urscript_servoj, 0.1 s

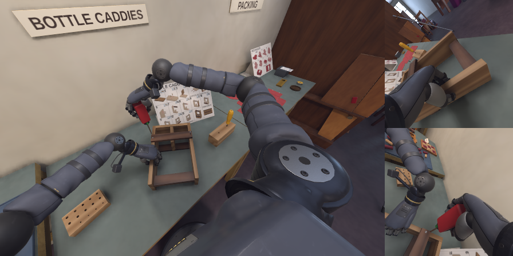R joints 81 51 -73 99 90 -58 -9, 579 -155 303, 8 6 -99, 58 81 10, 29, tips -11 25 119, 22 64 124, 7 74 126, -12 70 122, -27 68 109. L joints 67 6 -88 66 104 -62 -74, 478 -101 74, 4 -3 -100, 53 85 0, 13, tips 16 -32 124, 22 -59 126, 4 -60 125, -13 -60 121, -28 -60 109. Torso joints 762. Base. Head -40 47. Camera 112 -51 674, 52 -44 -73, -64 -76 0
servoj([1.4109, 0.8898, -1.2778, 1.7299, 1.5704, -1.0119, -0.1544]) # right
rq_move(178) # right
set_thumb([-0.011, 0.025, 0.119]) # right
set_index([0.022, 0.064, 0.124]) # right
set_middle([0.007, 0.074, 0.126]) # right
set_ring([-0.012, 0.070, 0.122]) # right
set_little([-0.027, 0.068, 0.109]) # right
servoj([1.1642, 0.1099, -1.5440, 1.1476, 1.8139, -1.0900, -1.2899]) # left
rq_move(220) # left
set_thumb([0.016, -0.032, 0.124]) # left
set_index([0.022, -0.059, 0.126]) # left
set_middle([0.004, -0.060, 0.125]) # left
set_ring([-0.013, -0.060, 0.121]) # left
set_little([-0.028, -0.060, 0.109]) # left
set_torso([0.762])
set_base([0.000, 0.000, 0.0000])
set_head([-0.7008, 0.8202])

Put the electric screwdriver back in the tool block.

servoj([1.4045, 0.9575, -1.2539, 1.7633, 1.6089, -1.0271, -0.1921]) # right
rq_move(218) # right
set_thumb([0.002, 0.054, 0.112]) # right
set_index([0.021, 0.050, 0.119]) # right
set_middle([0.006, 0.062, 0.122]) # right
set_ring([-0.011, 0.066, 0.121]) # right
set_little([-0.027, 0.069, 0.109]) # right
servoj([1.1644, 0.1101, -1.5446, 1.1499, 1.8121, -1.0867, -1.2842]) # left
rq_move(255) # left
set_thumb([0.018, -0.050, 0.118]) # left
set_index([0.020, -0.051, 0.123]) # left
set_middle([0.004, -0.055, 0.123]) # left
set_ring([-0.012, -0.059, 0.121]) # left
set_little([-0.028, -0.058, 0.109]) # left
set_base([0.000, 0.000, 0.0001])
